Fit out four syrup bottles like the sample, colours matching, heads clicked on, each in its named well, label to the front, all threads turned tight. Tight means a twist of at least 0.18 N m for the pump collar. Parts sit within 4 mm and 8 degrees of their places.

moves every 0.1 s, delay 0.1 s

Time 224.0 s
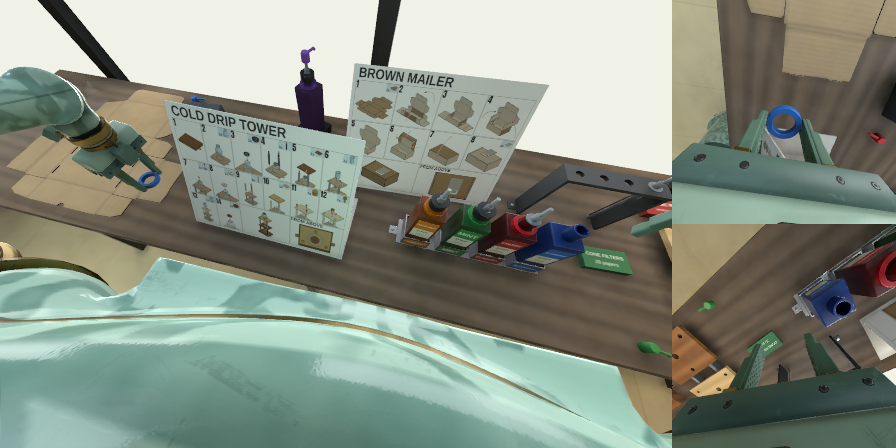C564 R640592287500600499418500558056e637532215 L384613335501600501532499595045e366534269

B495485510
B494482512
B493478514
B492475516
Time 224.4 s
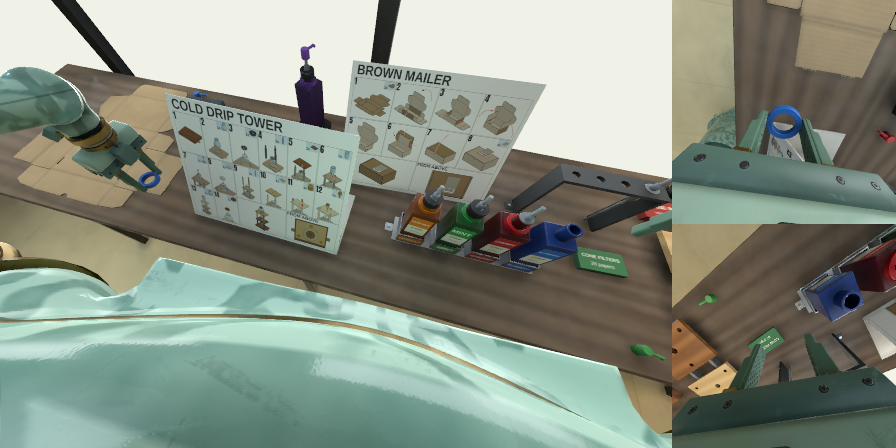C564 R640592287500600499418500558056e637532215 L384613335501600501532499595045e366534269

B491472517
B489469519
B489467521
B488465523
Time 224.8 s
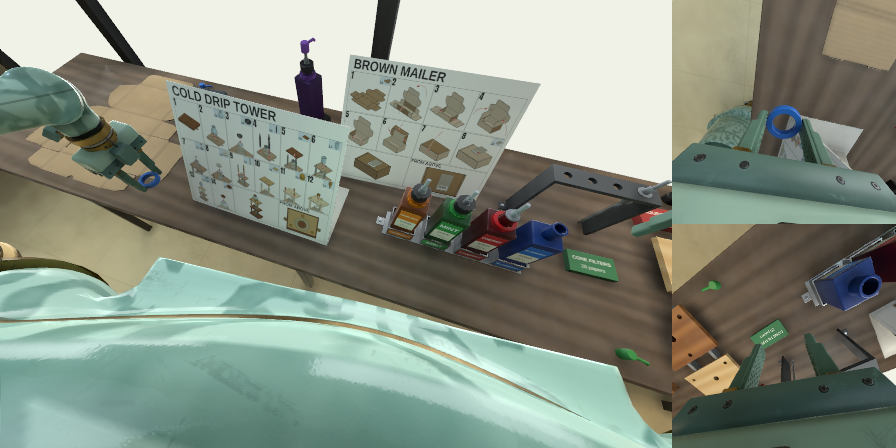C564 R640592287500600499418500558056e637532215 L384613335501600501532499595045e366534269

B487462524
B487460526
B487457527
B486456528
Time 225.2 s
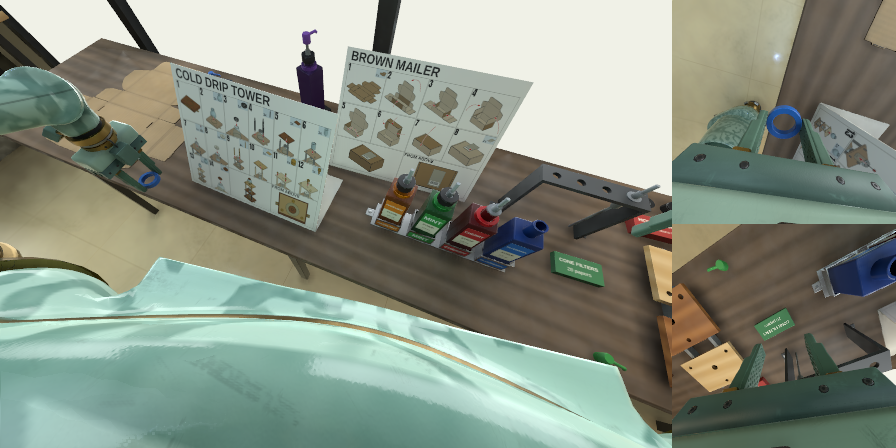C564 R640592287500600499418500558056e637532215 L384613335501600501532499595045e366534269

B485455529
B485453530
B485452530
B484451531
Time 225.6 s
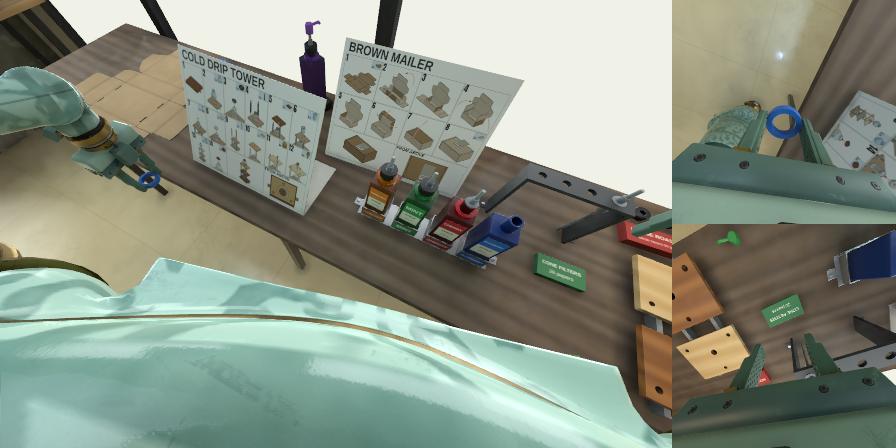C564 R640592287500600500418500558056e637532215 L384613335501600501532499595045e366534269

B484451531
B484451531
B484450532
B484450532
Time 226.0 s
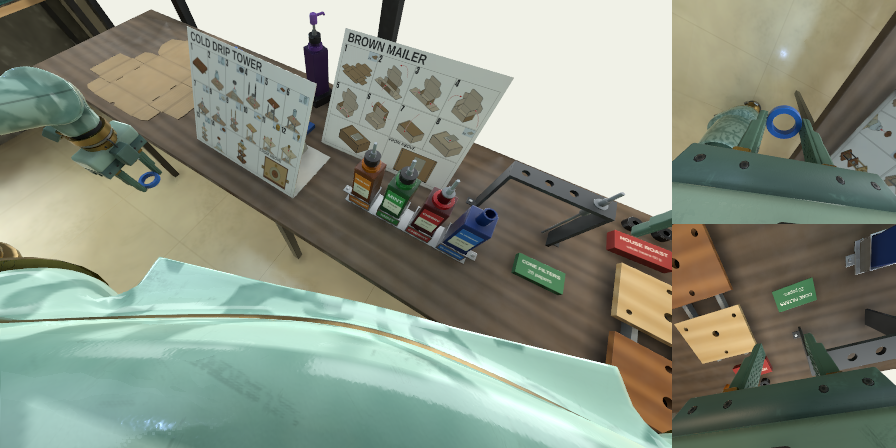C564 R640592287500600500418500558056e637532215 L384613335501600501532499595045e366534269

B484451531
B484452530
B485453530
B485453530
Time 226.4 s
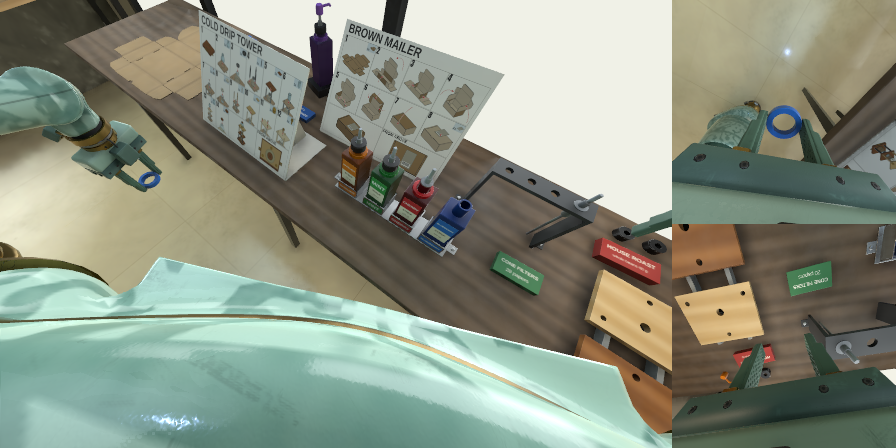C564 R640592287500600500418500558056e637532215 L384613335501600501532499595045e366534269

B486455529
B486456527
B486459526
B487461525
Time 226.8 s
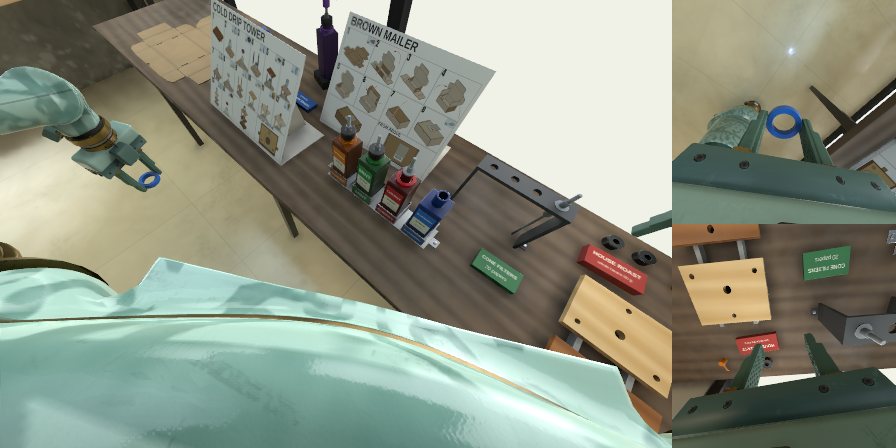C564 R640592287500600500418500558056e637532215 L384613335501600501532499595045e365534269

B488463524
B489464522
B489468520
L500500500 B490471519
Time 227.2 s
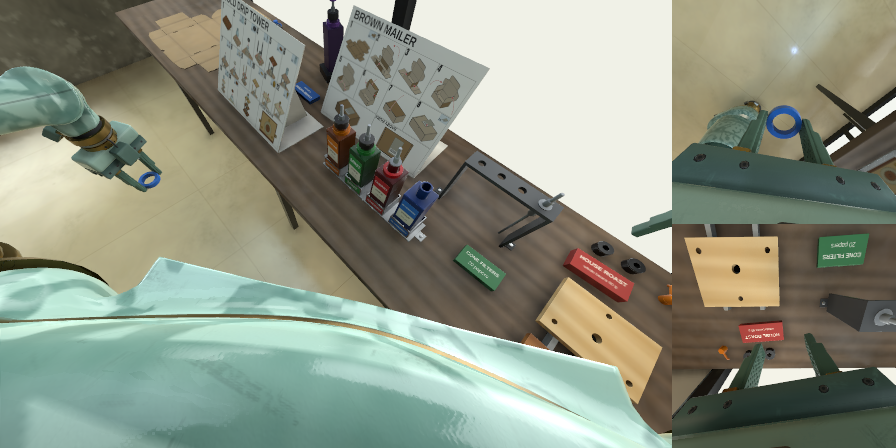C564 R640592287500600500418500558056e637532215 L384613335501600501532499595045e366534269

B491473517
B492476515
B493480513
B494482512
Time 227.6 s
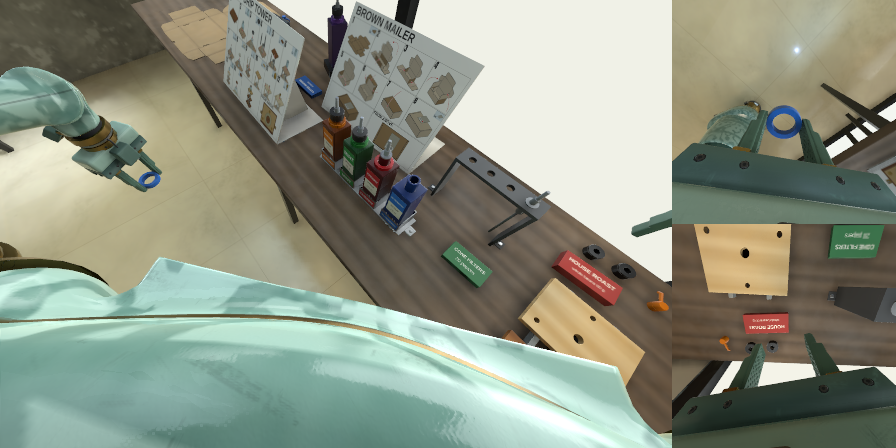C564 R640592287500600500418500558056e637532215 L384613335501600501532499595045e365534269

B495486509
B496489507
B498493504
B499496502
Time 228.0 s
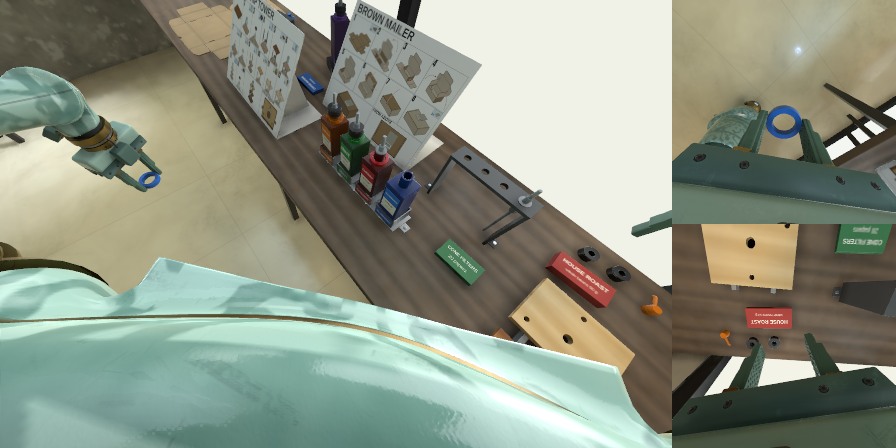C564 R640592287500600500418500558056e637532215 L384613335501600501532499595045e366534269

hold
hold
hold
R517500495 L505484499
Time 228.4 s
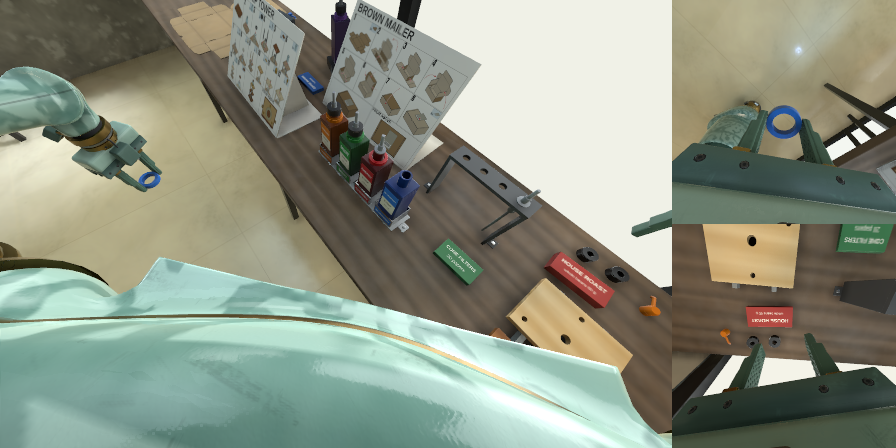C564 R640592287500600500418500558056e637532215 L384613335501600501532499595045e366534269

R534502490 L513469499
R543507487504497498500 L525465498
R545513488508494495500 L536469498
R543523491513490491500 L544475497
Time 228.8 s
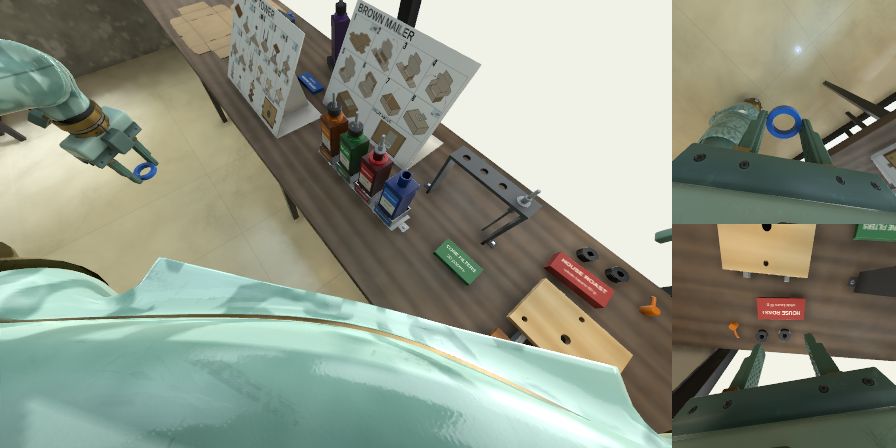C564 R654594284501600504416499555056e636536210 L392601335501600501532499595045e365533269

R538532494518487489500 L548481497
R529539497521486489500e489529469 L550486497
R521544499521486490500e488526473 L551489497
R514547500517489492500e492519485 L552491497
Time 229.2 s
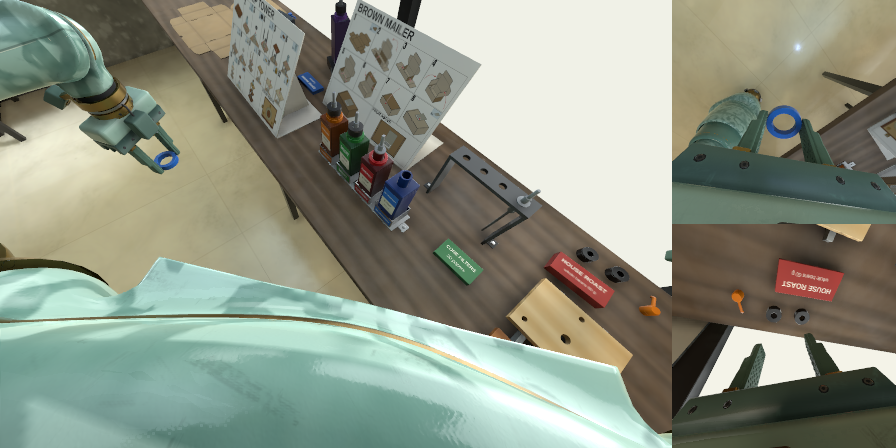C564 R669609282511594531407499538056e633547198 L413593334501600501532499595045e369538278

R509548501512493495500e497513498 L552493497
R505544501 L552495497
R502535500502499499500 L552496497
R500520499 L552497497
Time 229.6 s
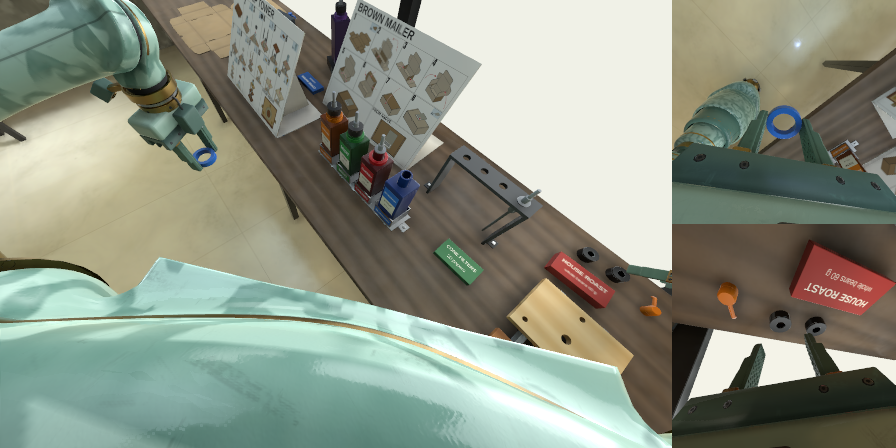C564 R673629282513588545404499529056e633549201 L437590332501600501532499595045e378545294

L551498497
L551499496
L552499496
L552499497
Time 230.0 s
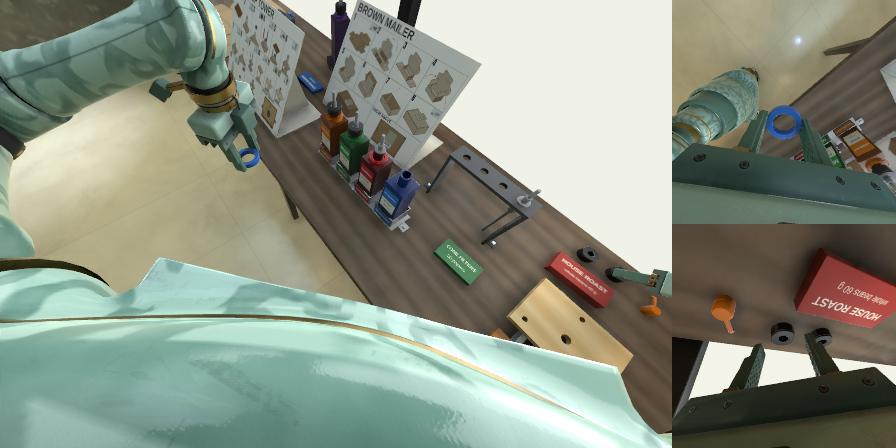C564 R673632282514588546404500529056e633549202 L460589331501600500532499595045e395548310

L552499497
L551500496
L551500496
L552500497
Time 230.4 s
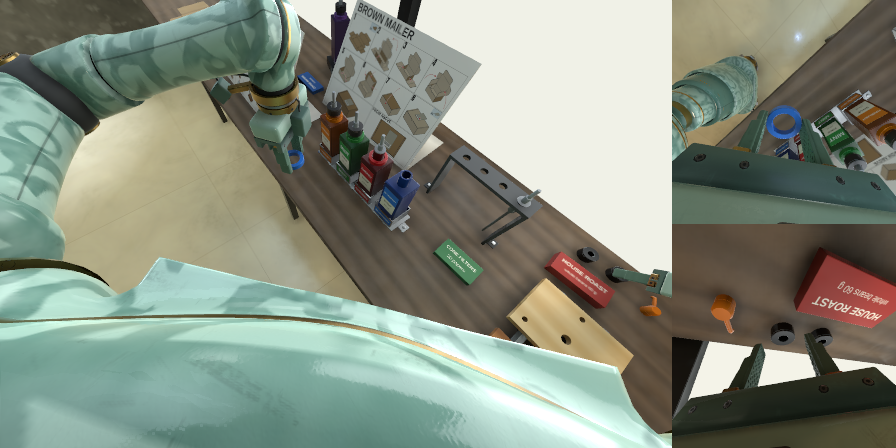C564 R673632282514588546404500529056e633549201 L480589330501600500532500595045e410547319

L552500497
L552500497
L552501497e551503504
L552502497e551505500
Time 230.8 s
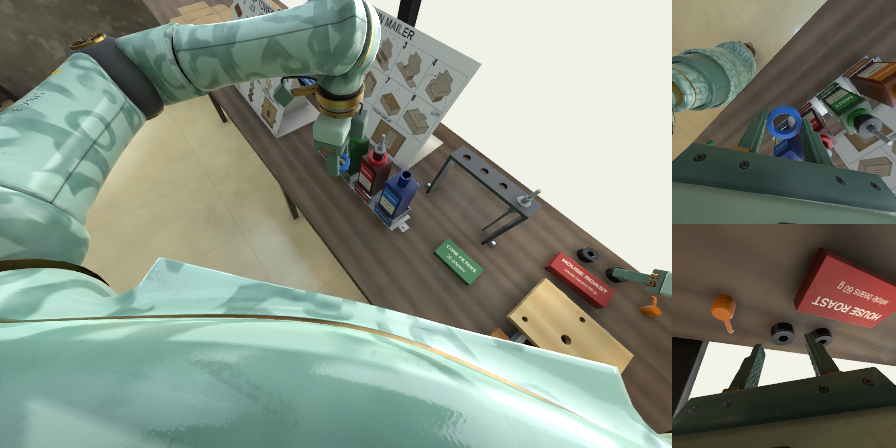C564 R673632282514588546404500529056e633549202 L506590329500600500532500595045e438546325

L552503497e550503497
L550503497e549503494
L547504498
L536506498
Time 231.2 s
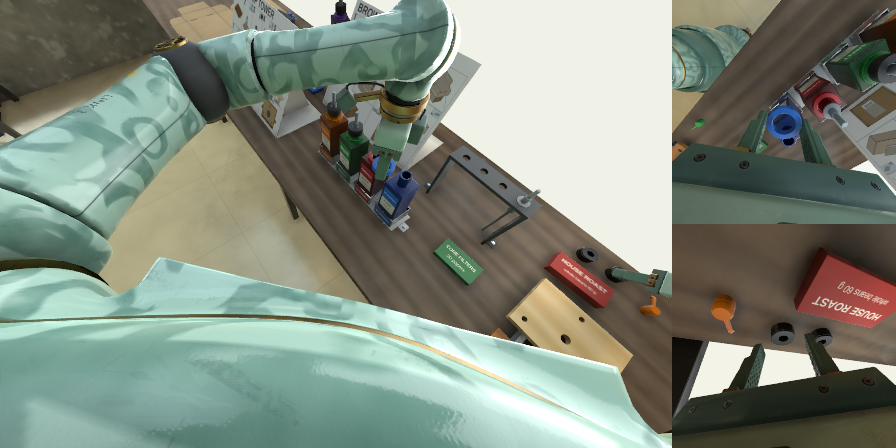C564 R673632282514588546404500529056e633549202 L526591328500600499532500595045e455547324

L522506499501501499500
L509504500
L502502501500500499500
hold
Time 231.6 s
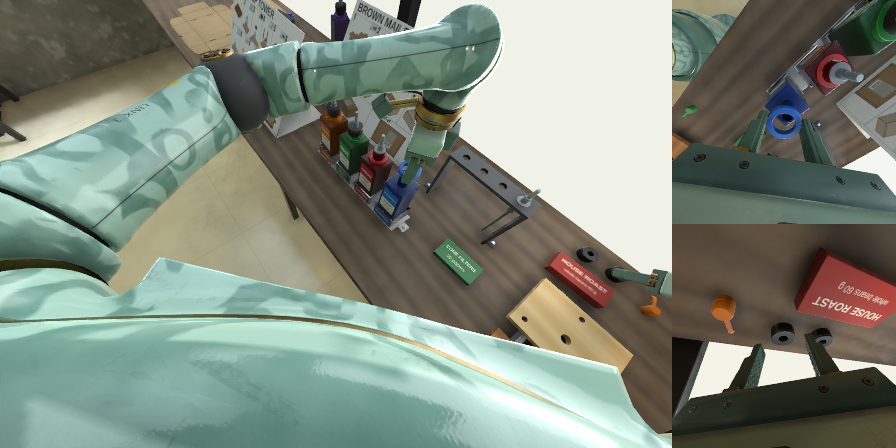C564 R673632282514588546404500529056e633549202 L538593327501600500533500594045e466548321

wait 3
L499499500
hold
L499499500
hold
hold
R500495499493500502500 L500503502
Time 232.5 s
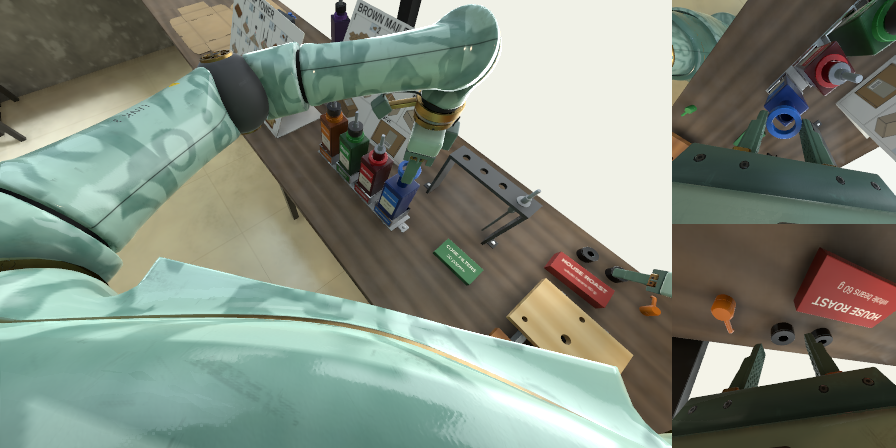C564 R673632282514588546404499529056e633549202 L538593328501600500533500594045e466548321

R499490499487500504500e508482520 L500506504
R500490500487500504500e505492517 L500506503
R501492500489500504500e501508512 L500505500
R502495502489500504500 L500504499
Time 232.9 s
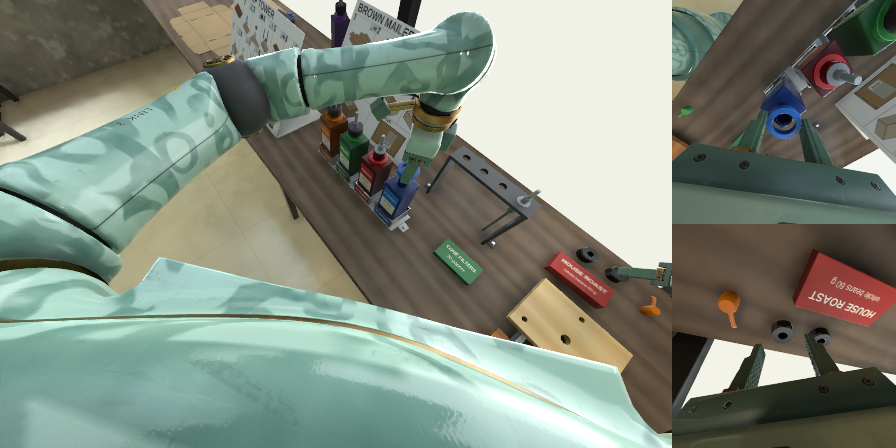C564 R673630281510594533404500529056e635545207 L538595329501600500533500594045e466550320

R502498505488500503500 L500505499
R502501507488500503500 L499507499
R501502507488500503500 L499507500
R500506505489500503500 L500505500
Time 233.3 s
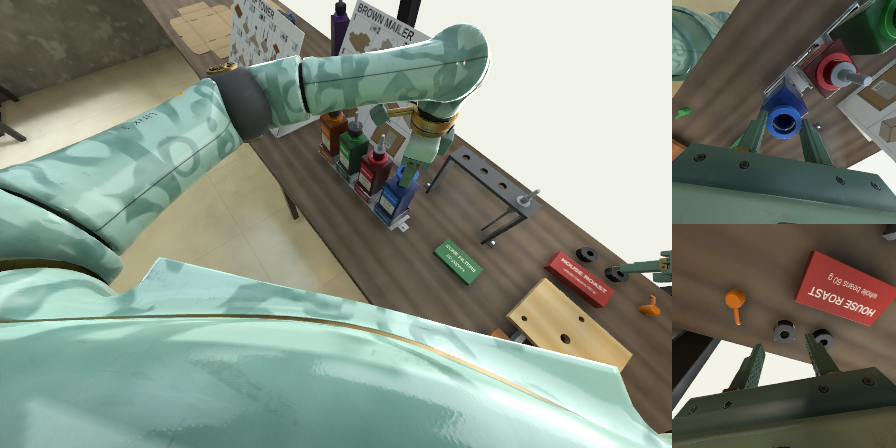C564 R674629283504599516404500529056e634557216 L538598329501600500533500594045e466552320

R500509502490500503500
R500508500492500502500
hold
hold
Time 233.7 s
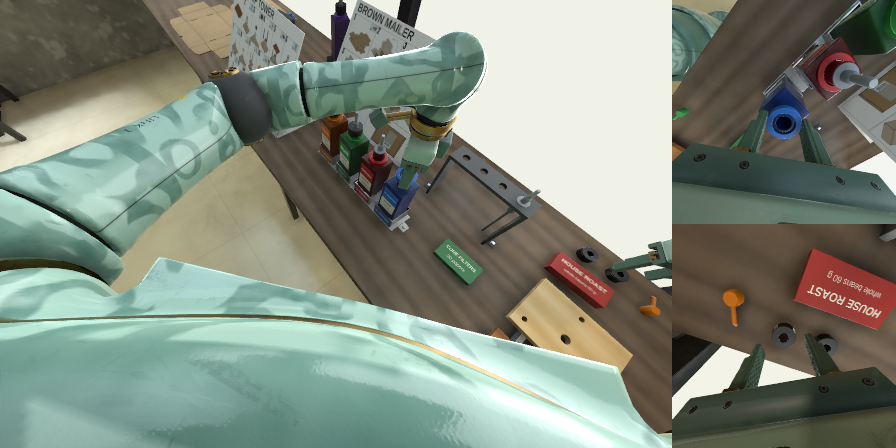C564 R674632284500600500404500529056e631564228 L538599329501600500533500594045e466553320

L499499499
hold
R500501500
R500507500
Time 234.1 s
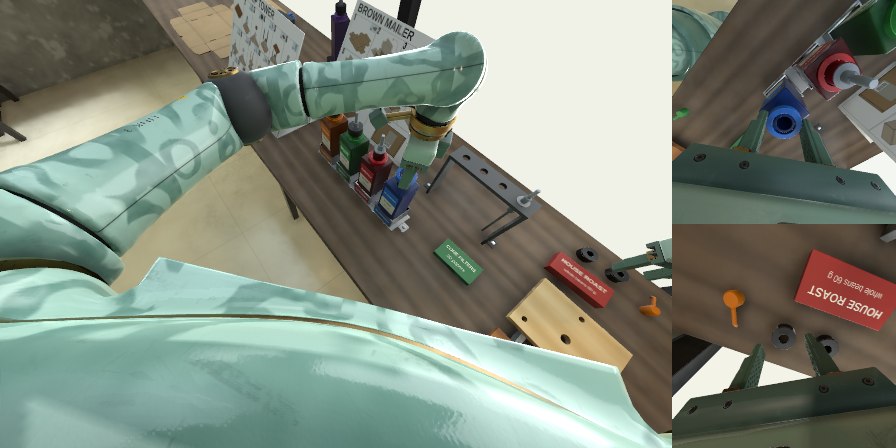C564 R675632284500600500404500529056e631564228 L538599329501600500533500594045e466553320

R500514500
R500518500
R500517500
R500512500
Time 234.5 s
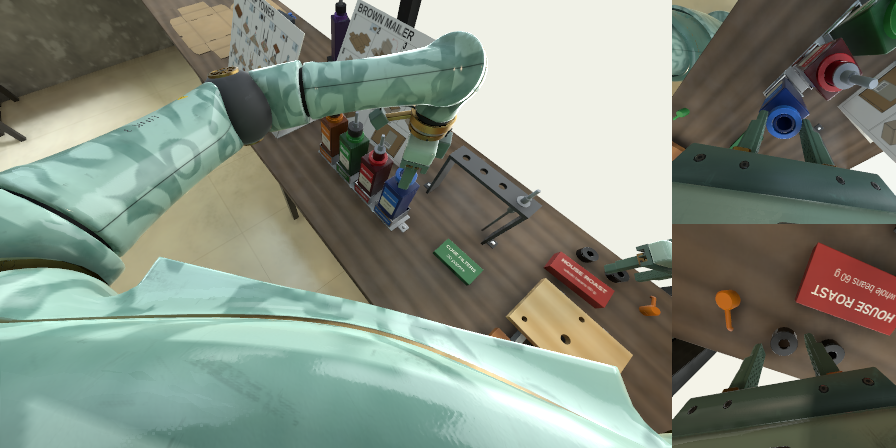C564 R675639284500600500404500529056e629567231 L538599329501600500533500594045e466553320

R499508500
hold
hold
R500501499500500500478
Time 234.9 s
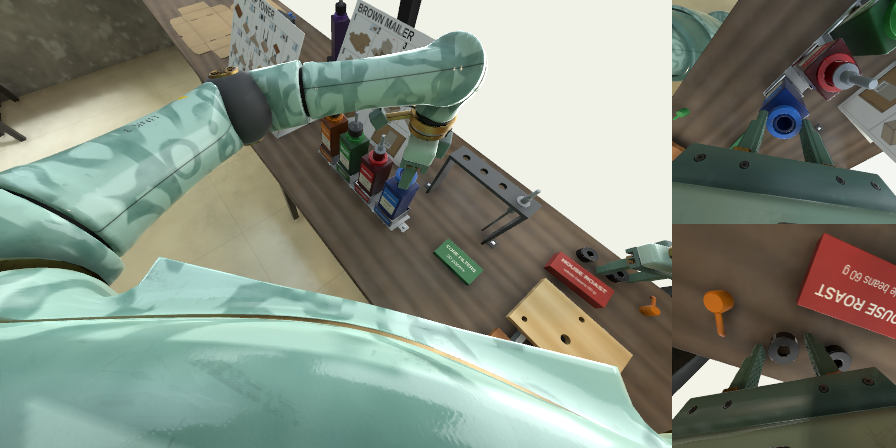C564 R675642285500600500404500530056e629568232 L538599329501600500533500594045e466553320

hold
hold
hold
hold
R499501500500500500496
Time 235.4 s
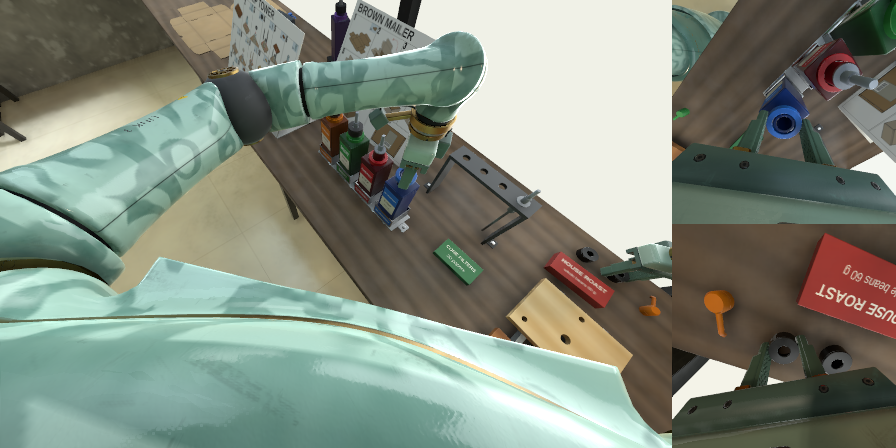C564 R675642285500600500404500530037e629568232 L538599329501600500533500594045e466553320

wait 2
L500507500
L500514500
L500513499
L500509499
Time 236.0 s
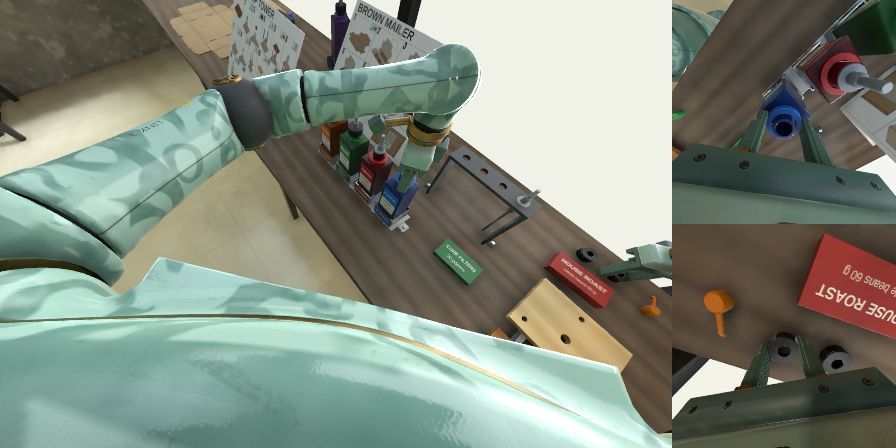C564 R675642285500600500404500530036e629568232 L538604329501600500533500594045e466555319

L500505500
L499501500500500500512
hold
hold
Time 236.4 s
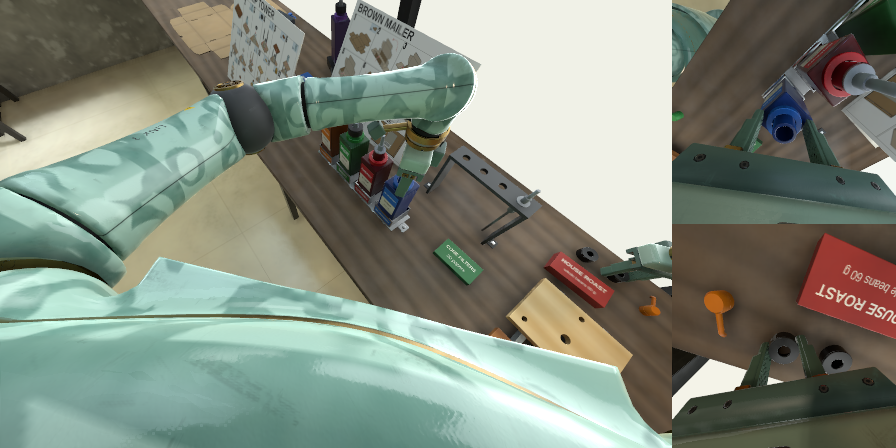C564 R675642285500600500404500530036e629568232 L538605329501600500533500594057e466556319

hold
L500497500
L499481500
L498462501
L493452502
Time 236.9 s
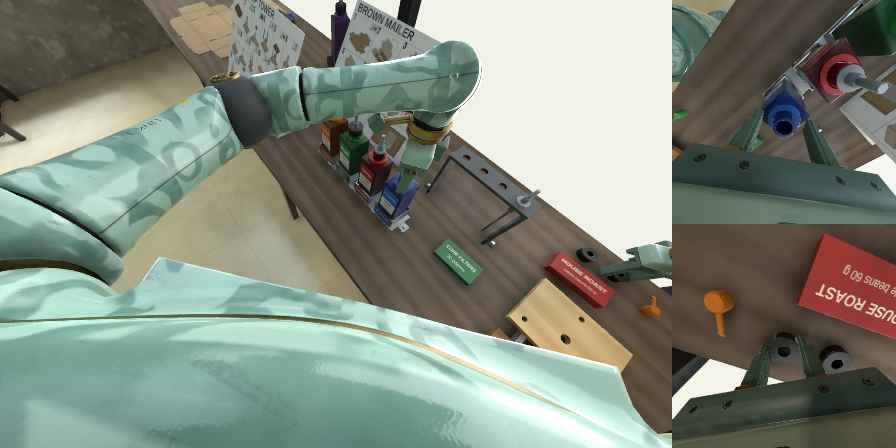C564 R675642285500600500404500530036e629568232 L537596329501600500533500594057e465550321

L487450504500499500500e490467509
L481451508500492500500e484466509
L475455511499485500483
L467461514499480501500
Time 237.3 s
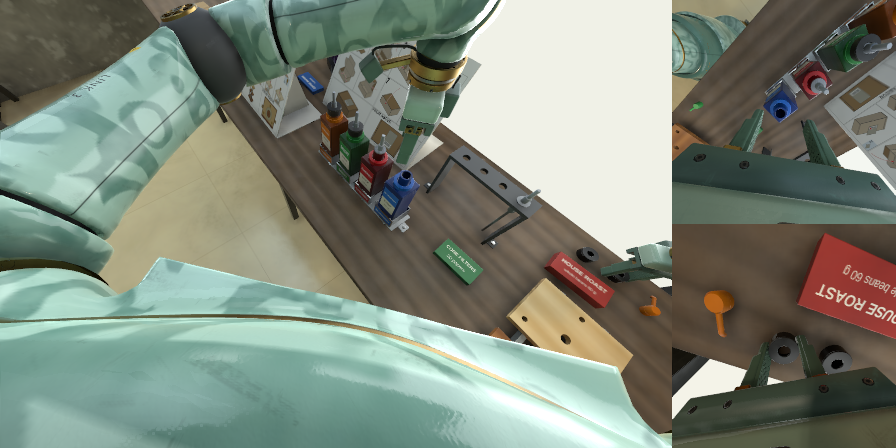C564 R675641284500600500404500530036e629568232 L531577331502600500525499597057e461539324

L461466517500478501500
L457474519500477500500
L453480520499477500500
L451486521499479501500e458488498
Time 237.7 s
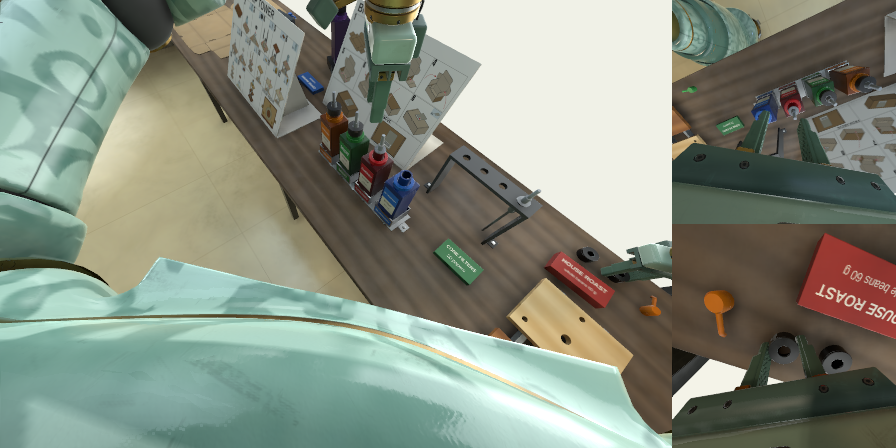C564 R675641284500600500404500530036e629568232 L510563339502600501488500599040e440523326

L451492521499482501500e458495496
L451496522500489500500e460500495
L452498521e463505494
L459499517
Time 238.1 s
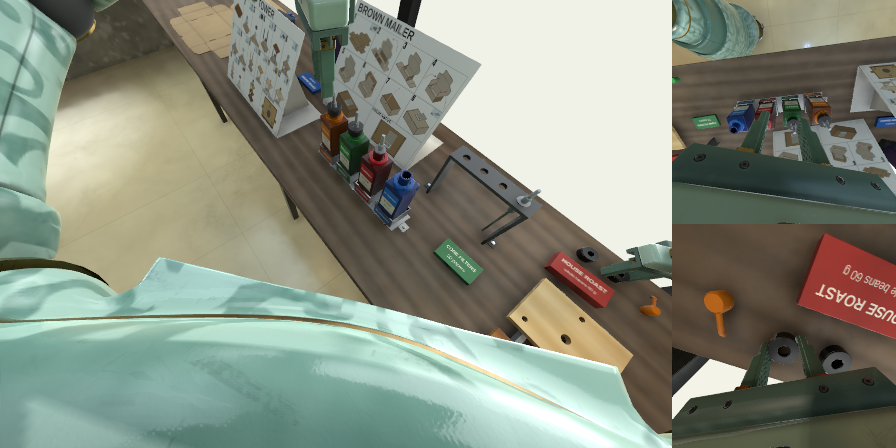C564 R675641284500600500404500530036e629568232 L491560348502600501471500596040e426522324

L468499514
L483500508
L495500502
hold
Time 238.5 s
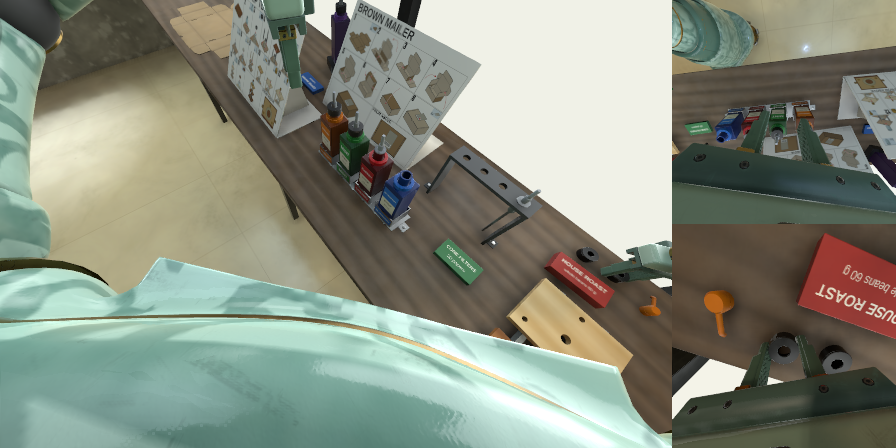C564 R675641284500600500404500530036e629568232 L480560352502600500471500596040e416524322

hold
hold
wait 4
R499483500500489500500
R499464500500477500500
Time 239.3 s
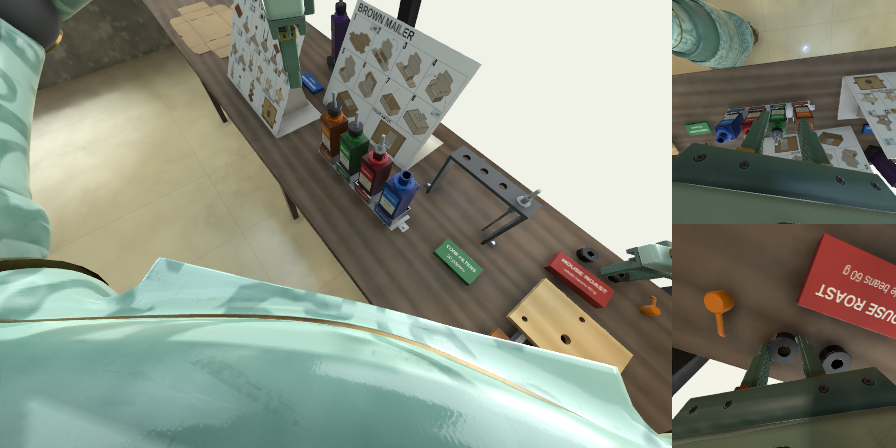C564 R675641284500600500404500530036e629568232 L480560352502600501471500596040e416524322

R498454500500470500500
R496452500500466501500
R495451501500464501500 L500500500
R494452503500464500500
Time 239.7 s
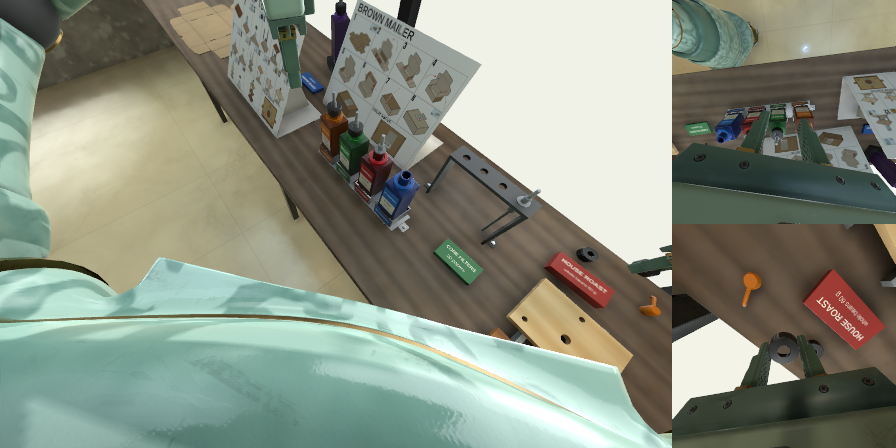C564 R674624285500600500401500487036e633560226 L480560352501600501471500596040e416524322

R491452504500465500500
R487453504499465501500
R484455506499464501500
R480457508500464500500
